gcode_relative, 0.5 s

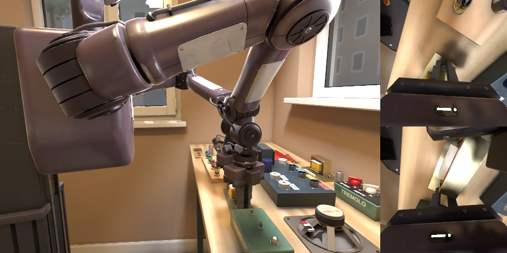R 429 -81 23, 0 0 -100, 98 19 0, 15. L 462 39 23, 0 0 -100, 98 19 0, 15. Base. Camera 120 -562 338, 30 94 -15, 95 -31 -2

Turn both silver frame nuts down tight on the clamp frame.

T1 G91 G1 X-4.7 Y0.9 Z-0.2 A0.1 B-0.3 C-39.6 S0.0
T2 G91 G1 X4.0 Y-0.3 Z0.1 A0.0 B0.2 C-39.6 S0.0
